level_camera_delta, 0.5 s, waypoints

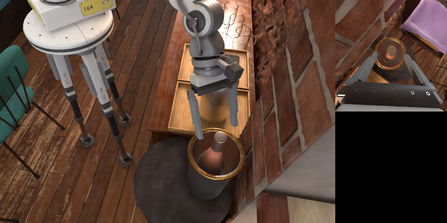R 118 483 298, 20 86 -48, -93 1 -37, 80. Camera 1580, 0 82 58, 100 -1 0

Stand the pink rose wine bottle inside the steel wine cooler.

R489455526500500501500
